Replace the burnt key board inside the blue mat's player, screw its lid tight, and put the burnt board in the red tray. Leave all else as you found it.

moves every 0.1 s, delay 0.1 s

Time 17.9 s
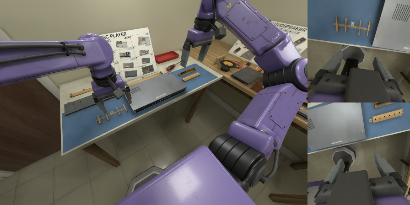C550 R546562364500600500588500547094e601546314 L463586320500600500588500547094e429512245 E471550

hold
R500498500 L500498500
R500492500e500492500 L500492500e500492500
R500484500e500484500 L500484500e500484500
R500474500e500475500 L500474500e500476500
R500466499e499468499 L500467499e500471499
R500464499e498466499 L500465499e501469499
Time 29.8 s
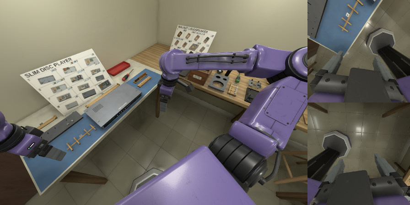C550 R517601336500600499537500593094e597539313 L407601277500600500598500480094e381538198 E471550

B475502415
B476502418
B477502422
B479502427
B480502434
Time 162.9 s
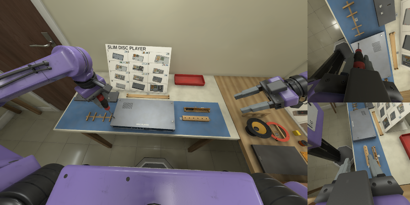C555 R585585309430571505507500600055e634578230 L443599321500600500557500582030e375556273 E502555

hold
hold
hold
L500499500
L500496500500504500500
L501496500500524500500
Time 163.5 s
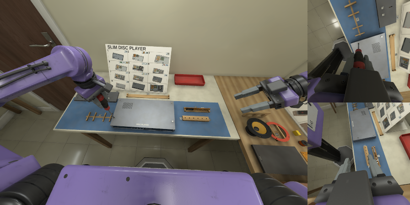C555 R585585309430571505507500600055e634578230 L443599320501600500554499584030e375556272 E502555

L502496500500549500500
L503498500500569501500e501506506
L503499500500580501500
L503499500500584500500
L503500500500585500500
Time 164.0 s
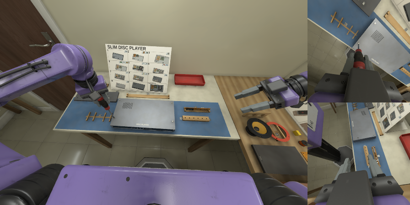C555 R585585309430571505507500600055e634578230 L444598320500600500595500530030e375557274 E502555

L503500498500585500500e500512506
L502500498500586500500
L502500497500586500500
L501500497500586500500
L500500496501585500500
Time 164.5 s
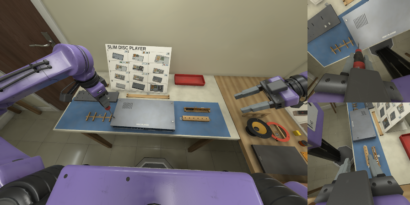C555 R585585309430571505507500600055e634578230 L445598320500600500568500427030e375560276 E502555

L499500496501586500500e499511501
L499500497501586500500e499514502
L498500497500586501500
L498500498500585501500
L497499498500585500500
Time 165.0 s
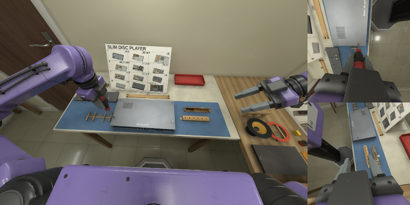C555 R585585309430571505507500600055e634578230 L444598319500600500464500407030e375564276 E502555

L497499499500586500500e499511501
L497499499500586500500
L497500500500586500500
L497500501500586500500e500514503
L497500502500586500500
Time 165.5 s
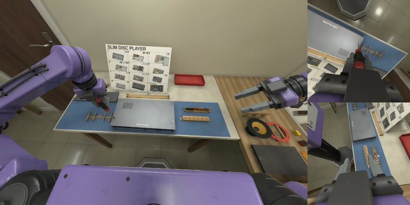C555 R585585309430571505507500600055e634578229 L443598318500600500400500492030e375568277 E502555

L497500503501582500500
L498503502500561500500
L499506501500532500500
L500506499500491500500
L501505498500456500500
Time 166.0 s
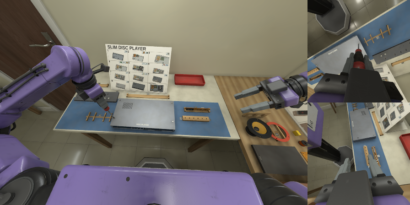C555 R585585309430571505507500600055e634578229 L443599319500600501427500568030e375573278 E502555

L501503497499432500500
L502503498499420500500
L503502498498415500500
L503502499498413500500e499490499
L503502499499413499500
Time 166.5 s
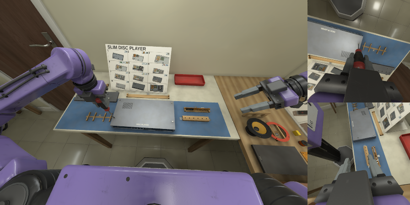C555 R585585309430571505507500600055e634578230 L443599319500600501400500500030e375569276 E502555

L503502500499413499500
L503502500499413499500
L503502501499413499500e501491500
L503502502499413499500
L502502503499413499500
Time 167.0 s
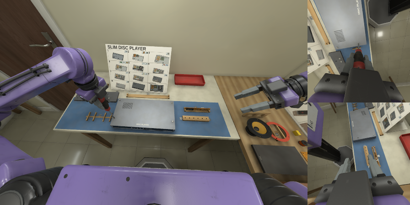C555 R585585309430571505507500600055e634578230 L444599319500600501467501406030e375564276 E502555

L501502503499413499500
L500502503500413499500e500492498
L499502503500413499500
L499502503500413499500
L498502503500413499500
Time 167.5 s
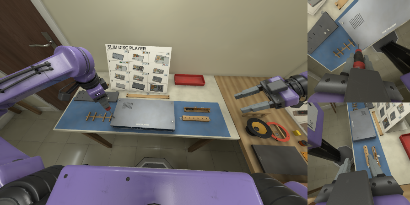C555 R585585309430571505507500600055e634578230 L445599320500600501571501429030e375561276 E502555

L498502502500413499500e499492495
L497502502500413499500
L496502501500413499500
L496502500500412499500e498494493
L496502499500417499500e499496494
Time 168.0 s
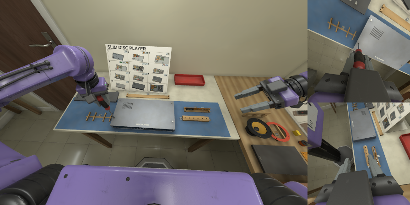C555 R585585309430571505507500600055e634578230 L444599321500600500594500533030e375557274 E502555

L497503499500437500500e499497496
hold
L499503500
hold
hold
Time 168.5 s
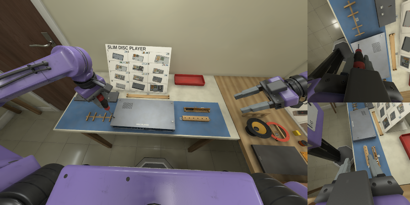C555 R585585309430571505507500600055e634578230 L443599320500600501555499583030e375556272 E502555

hold
L499499500
L500496500500503500500
L500496500500524500500
L502496500500548500500
L503497500500569500500
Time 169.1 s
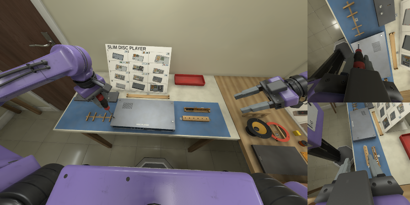C555 R585585309430571505507500600055e634578229 L443599320500600500558500581030e375555272 E502555

L504499500500580500500e501509507
L503500500500584500500e501510507
L503500499500585500500
L502500499500585500500
L502500498501585500500e500510504
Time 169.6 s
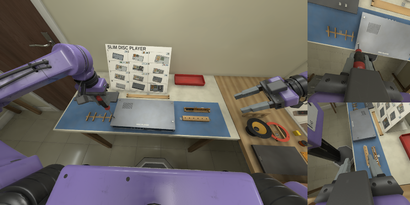C555 R585585309430571505507500600055e634578229 L444598320501600500599499486030e375558274 E502555

L502500497501586500500
L501500497501586500500
L500500496500586501500e499511503
L500500496500586501500e500512504
L499500497500586501500e500513504
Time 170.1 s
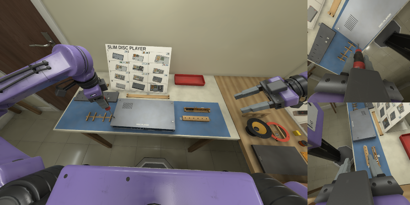C555 R585585309430571505507500600055e634578229 L445598319500600500530500405030e375561275 E502555

L499500497500586500500
L498499498500585500500
L497499498500585500500
L496499499501585500500e499511500
L496500499501586500500e500513501
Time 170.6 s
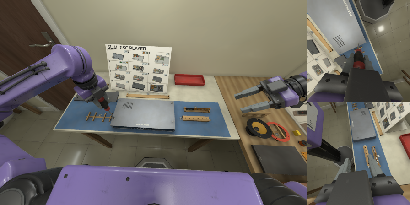C555 R585585309430571505507500600055e634578230 L444598318500600500427500431030e375565276 E502555

L497500500500586500500e499515502
L497500501500586500500
L497500502500586500500
L498501502500582500500
L498503502500561500500
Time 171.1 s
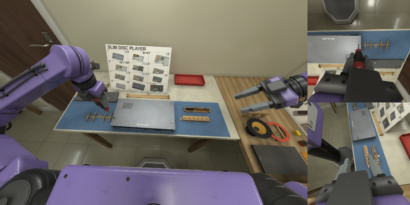C555 R585585309430571505507500600055e634578229 L443598318500600500407500536030e375570277 E502555

L499506501500532500500
L500506500500491500500
L501505499500456500500
L502505498500432500500
L502505499499420500500
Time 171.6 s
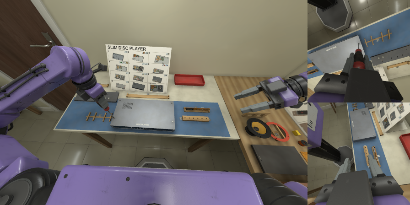C555 R585585309430571505507500600055e634578230 L443599319500600501413500550030e375572278 E502555

L502505499499415500500
L502505500499413500500e499492498
L502505500499413500500
L502505501499413500500
L502505501499413500500
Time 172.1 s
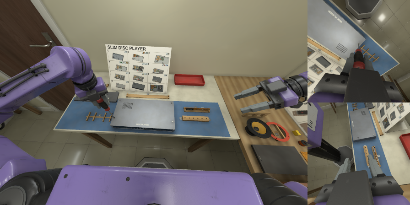C555 R585585309430571505507500600055e634578230 L444599319501600501415501447030e374567276 E502555

L502505502499413500500
L501505502499412500500e501492500
L501505503498412500500
L500505503498412499500
L500505503498413499500
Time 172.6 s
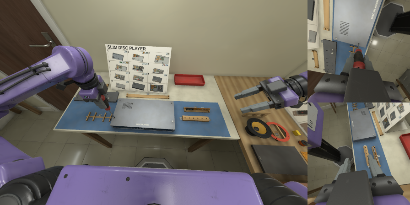C555 R585585309430571505507500600055e634578230 L445598319500600502511501401030e375563276 E502555

L499505502499413499500e500494498
L498505502499413499500
L498505502499413499500
L497505501499413498500
L497502501500413499500
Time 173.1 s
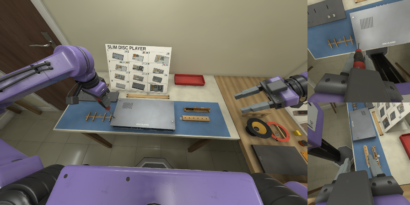C555 R585585309430571505507500600055e634578230 L444599320500600500594500467030e375559275 E502555

L497502500500413499500e499493494
L497502500500413499500
L497502500499417499500
L497502500499438499500
L498503499500462500500
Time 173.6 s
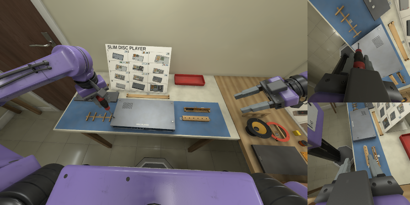C555 R585585309430571505507500600055e634578230 L443599321500600500572500570030e375555273 E502555

hold
L500503500500493500500
hold
hold
L499499500
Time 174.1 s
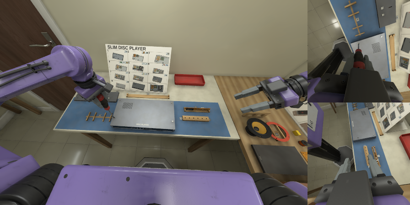C555 R585585309430571505507500600055e634578230 L443599321500600501554500584030e375554272 E502555

L499497500500504500500
L500496500500525500500e500504502
L502496500500549500500e501506505
L503498500500569500500e501508507
L503499500500580500500
